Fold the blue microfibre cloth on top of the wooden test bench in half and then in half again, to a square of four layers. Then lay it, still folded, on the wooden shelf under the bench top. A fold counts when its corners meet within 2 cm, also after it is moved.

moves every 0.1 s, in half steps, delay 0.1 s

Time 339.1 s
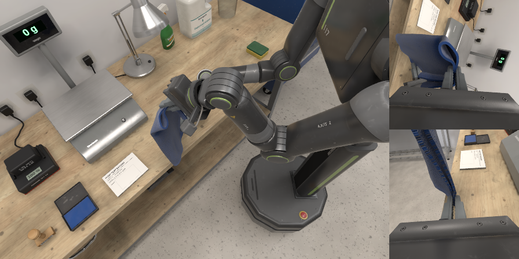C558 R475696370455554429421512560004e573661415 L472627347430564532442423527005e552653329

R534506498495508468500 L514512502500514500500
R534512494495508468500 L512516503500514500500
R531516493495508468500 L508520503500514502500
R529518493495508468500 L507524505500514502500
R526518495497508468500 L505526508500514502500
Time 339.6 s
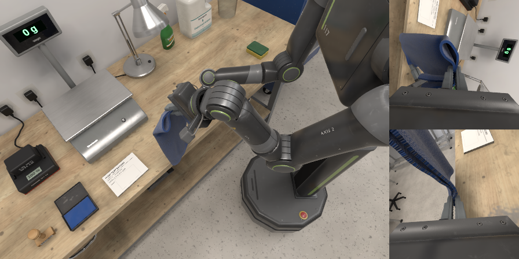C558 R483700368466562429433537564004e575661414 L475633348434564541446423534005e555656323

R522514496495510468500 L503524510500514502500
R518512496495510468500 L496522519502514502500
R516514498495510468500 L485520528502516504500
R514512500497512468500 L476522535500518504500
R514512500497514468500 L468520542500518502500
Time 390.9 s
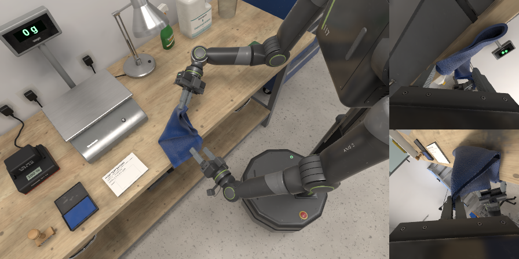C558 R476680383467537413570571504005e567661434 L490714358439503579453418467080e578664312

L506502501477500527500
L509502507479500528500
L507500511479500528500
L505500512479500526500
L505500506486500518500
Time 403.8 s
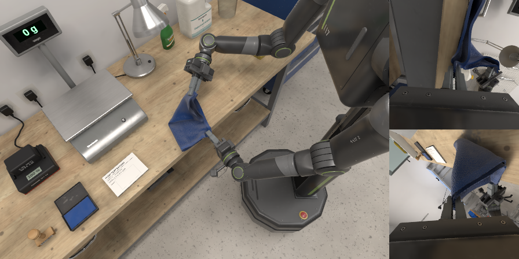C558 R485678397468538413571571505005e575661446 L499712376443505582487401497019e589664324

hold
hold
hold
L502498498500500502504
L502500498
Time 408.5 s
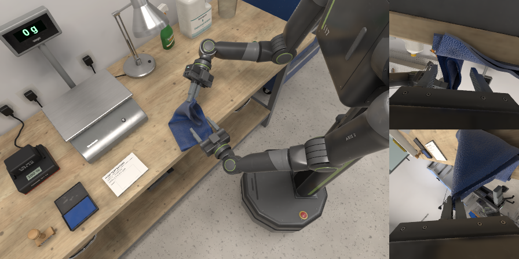C558 R484677389467537413570571504005e575662438 L489702383444498583418513444070e580663327

L491502509
hold
hold
L504498498500500500475
hold
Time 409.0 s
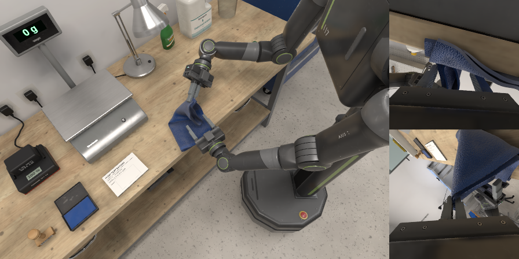C558 R484677389467537413570571504005e575662438 L487702384445497583417513446070e577662327

hold
hold
hold
hold
hold
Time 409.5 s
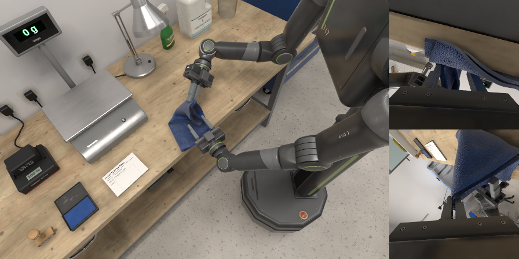C558 R484678389467537413570571504005e575662438 L487702384445497583417514446045e577662327

hold
L502498500500500500480
hold
hold
hold
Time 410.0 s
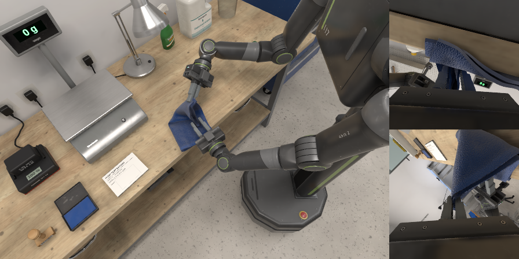C558 R484677389467537413570571504005e575662438 L487702384445497583417514446025e577662327

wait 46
L502498498500500500490
L502498498500500500490
L502498498500500500490
hold
hold
L504498500500500500492
L504498500500500500492
hold
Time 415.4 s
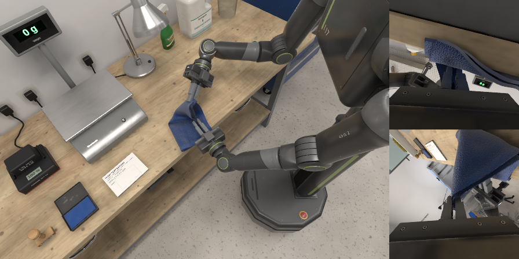C558 R484677389467537413570571504005e575662438 L487702384445497583417514446006e577662327

hold
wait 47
R506498497500502500500 L499496492491504509500
R510500497 L497492486482510520500
R512502497500502500500 L497490486480512522500
R512504495 L497492486480512522500
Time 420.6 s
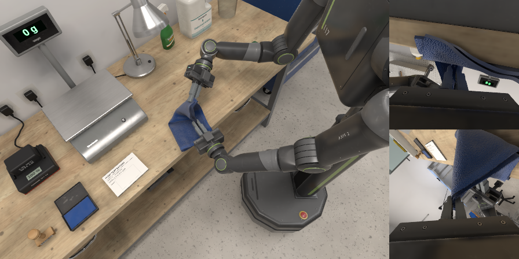C558 R485678389466537414570571504005e577663438 L486701382450500587413499450006e576662325

R512504497500502502500 L497490486480512522500
R510502497 L495490487480510524500
R510502497500502502500 L497490486480510524500
R510504497502502502500 L497490486480510522500
R512504495502500504500 L495492488480510522500
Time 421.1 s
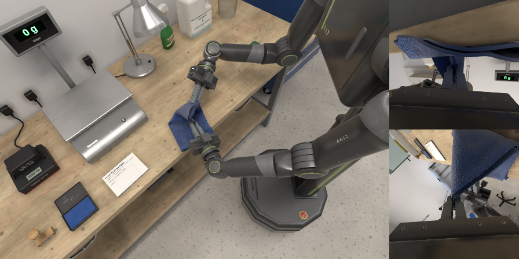C558 R488679388464538414568573503005e580664436 L485699378459508591413468463006e573662321

R512504495 L495492488480510524500
R512506497500502502500 L493490489480510524500
R510506497500502504500 L493490489480510524500
R512504495502500504500 L493490489480510524500
R512504495502500504500 L495490490480510524500
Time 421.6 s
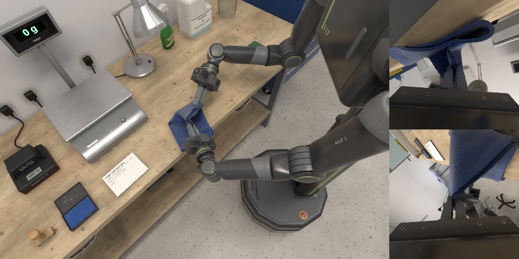C558 R490681387463538415566575504005e584664434 L482697376465515592419446478006e570662318

R510506495502500504500 L495492490480510524500
R510506497502500504500 L493492491480510524500
R510508497502500504500 L491490491480508524500
R512508495505500506500 L491490491480508524500
R511508493505500506500 L491492491482510524500
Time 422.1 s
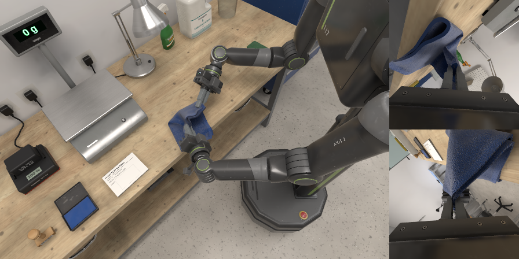C558 R493683386461539416563577507005e587665432 L479695373468525591435424499006e568661317

R509508493505500506500 L491490491482510524500
R510510495505500506500 L491490491480508524500
R512510495507500507500 L489490493480508524500
R512510495507500507500 L489490493483510526500
R509510493507500507500 L489492493483510526500
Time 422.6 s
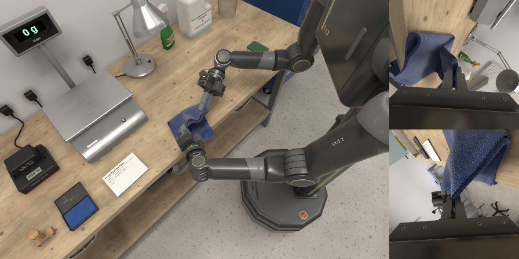C558 R495686384459541418559580511005e590665429 L476693371470533589453413516006e565660316

R509510493507498507500 L489492491482508524500
R511512493509498507500 L487490491483508526500
R511512493509498509500 L487490493481508526500
R510510495507498509500 L489492495482508524500
R508506497 L494494497490504515500
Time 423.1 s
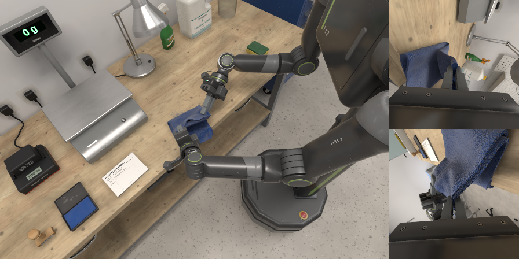C558 R496689382457543421552583517005e593665425 L473691370468540586476409534006e563659316

R508504501502500500500 L496496496
hold
hold
R510508495506494503500 L503504492502500504500
R513518489513490507500 L508512485505504508500
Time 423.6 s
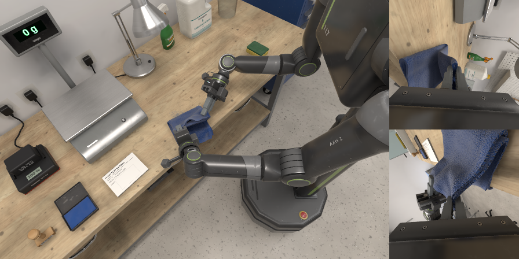C558 R497691382457544422551584519005e594665423 L473691369468540586480409535006e563659315

R513522487515490508500 L510516481507504507500
R513522489517490508500 L510514481507504507500
R511522491517490506500 L510514483507504507500
R511522493517490504500 L508516485507504505500
R511522493517490504500 L507518487507504505500
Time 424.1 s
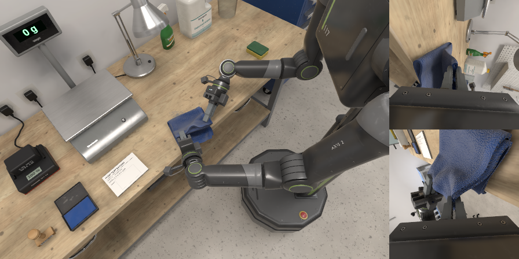C558 R498697378460553425542583536005e594665418 L476696365471532590488405530006e562659311

R510522495517490504500 L507518489507504505500
R508524495517490504500 L507520489506502503500
R508526495517492504500 L505520487506502503500
R508526497517492504500 L505520489509504505500
R508526499516492502500 L503520492509504505500
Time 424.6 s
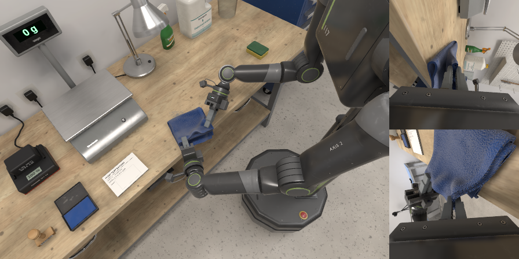C558 R499704376462562431535579551005e593664414 L477702362474525593494403524006e558658309

R508526499516492500500 L503522492508502503500
R508524501516494500500 L501520492506500501500
R506516503510496501500 L501512492504500500500
R506506503
hold
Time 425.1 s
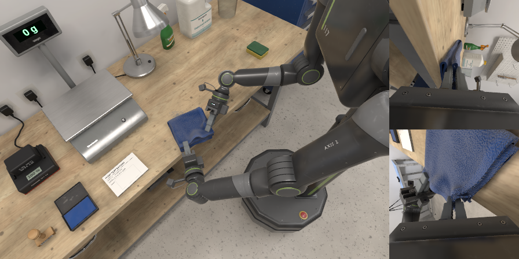C558 R499708375463566435532575558005e593663411 L478707361475521595495402520006e553655308

hold
hold
R502498500500500500500
hold
hold
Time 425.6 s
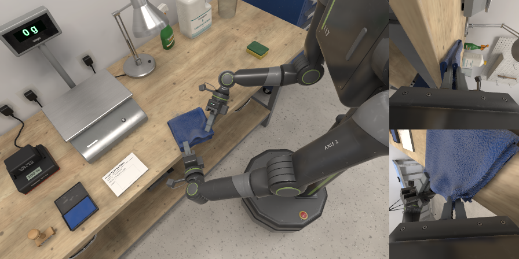C558 R499707375463566435532575558005e593663411 L477706361475521595495402520006e553655308

R504500504
R502498502500500500500
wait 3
R504500502500500500519
R506500503502498498500
R509502507
R507502509504498498500
L502498502
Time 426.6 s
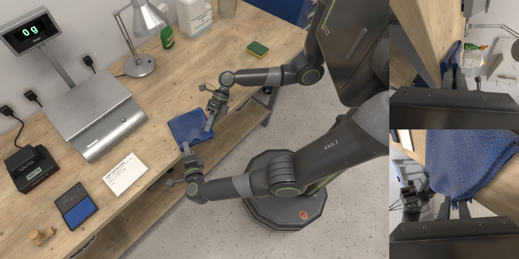C558 R500707375464566435532575558024e593663411 L477706360475521595495402520006e553655308

hold
R502498502
R502494502
R504492502
R511490509
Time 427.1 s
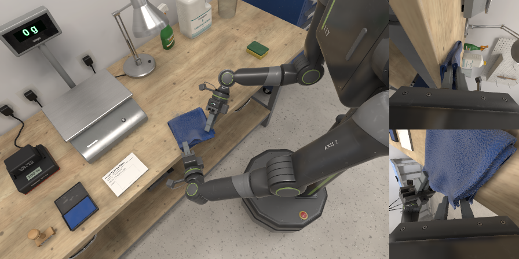C558 R500707376464567435533574559024e593663411 L477706360475521595494402520006e552655308

R520490518502500498500
R523490524504502498500
R519488524504502498500
R519484524504500498500
R515478523504500498500
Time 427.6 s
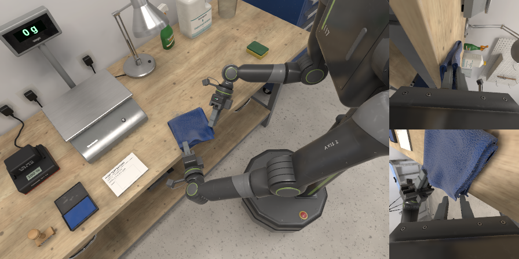C558 R504704381465570437534572561024e597664413 L477706361475521595494402520006e552655308

R512472519506500497500
R510468517506500497500
R507476511
R505490506
hold
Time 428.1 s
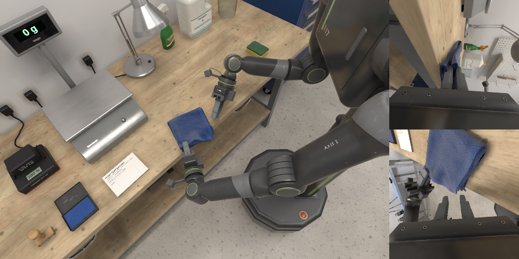C558 R507697385466573440536569563024e598664413 L477706361475521595494402520006e552655308

hold
hold
R484500500499492490500
R468502499498486480500
R458502501498484478500
R460504500498484478500
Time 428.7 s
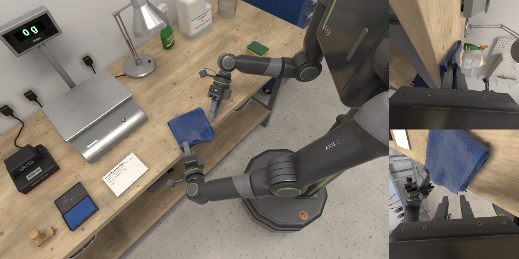C558 R501698385480575437538565565024e585664420 L477706360475521594494402520006e552655308

R464502500497484476500
R466500500497484476500 L506496499500500502500
R464500500498484478500
R466500502498486480500
R478498500499492488500
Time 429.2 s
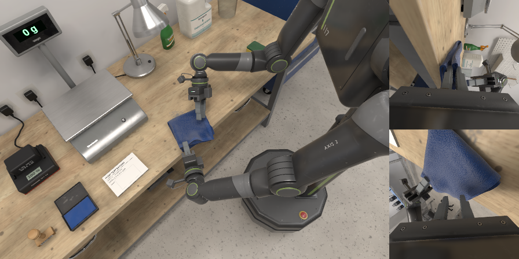C558 R490699385506575434542558570024e560658427 L477706360475521594495402520006e553655308

R494498501
hold
hold
hold
hold
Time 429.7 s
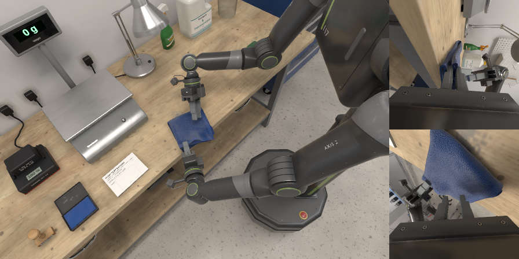C558 R489699385508575434542558570024e558657427 L477706360475521595495402520006e553655308

hold
R500500502
hold
hold
hold
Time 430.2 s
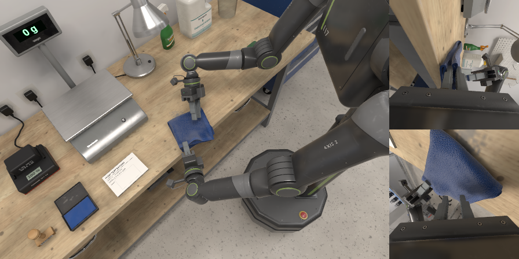C558 R489699385508575434542558570024e558657428 L477706360475521594495402520006e553655308

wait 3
R502500498503512494540
R500500496509522487540
R500502496510526485540
R500502496512526485540
R500504496512526485534
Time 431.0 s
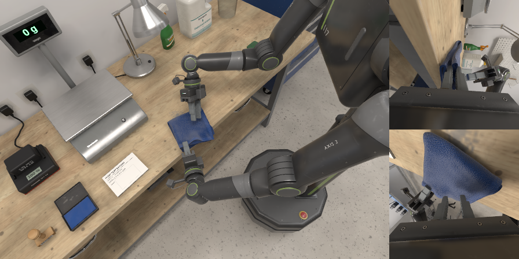C558 R488700384505579439560547565047e559657425 L477706360475521595495402520006e553655308

R500502496511526487500
R500502498511526487500 L502498502
R500502496510526485500
R500502496510526485500
R500502496510524485500
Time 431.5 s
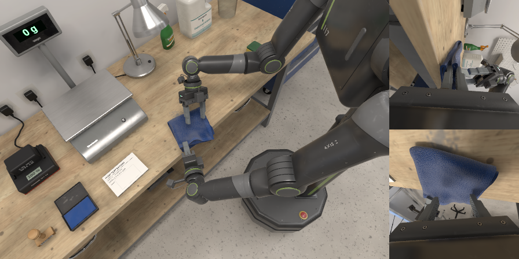C558 R487701383502584446581531551066e560657421 L477707361475521594495402520006e553655308

R500502496511524487500
R500502496511526487500
R500502498512526485500
R498502498512526485500
R498502496511526487500
